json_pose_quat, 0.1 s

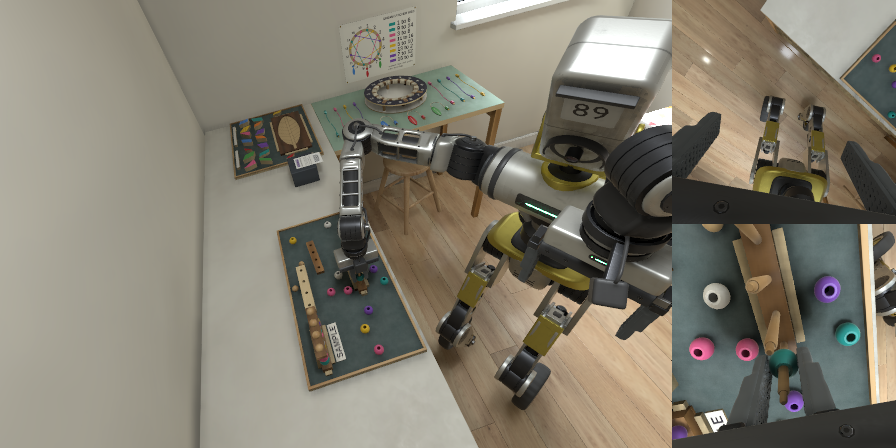R 381 -317 76, 0 0 -100, -89 45 0, 24. L 382 130 467, 0 0 -100, 0 -100 0, 110. Base. Camera 719 132 891, -38 -58 -72, -73 66 -15
{"right": {"position": [0.381, -0.317, 0.076], "rotation": [0.002, 0.523, -0.852, 0.001], "gripper": 0.024}, "left": {"position": [0.382, 0.130, 0.467], "rotation": [0.000, 1.000, 0.000, 0.001], "gripper": 0.110}, "base": [0.000, 0.000, 0.000]}

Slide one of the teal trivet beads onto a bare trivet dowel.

{"right": {"position": [0.381, -0.317, 0.051], "rotation": [0.000, 0.523, -0.853, 0.001], "gripper": 0.016}}
